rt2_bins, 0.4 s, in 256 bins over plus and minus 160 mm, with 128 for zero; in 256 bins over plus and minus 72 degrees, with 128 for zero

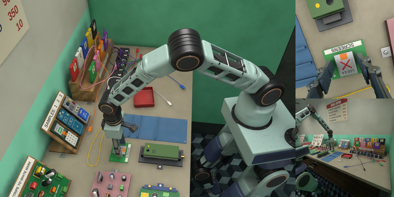R 530 -77 42, -7 -3 -100, 33 94 -5, 53. Base. Camera 547 647 1044, -13 -69 -71, -98 18 0

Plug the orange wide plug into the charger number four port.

0 129 109 149 134 122 98 175 128 128 128
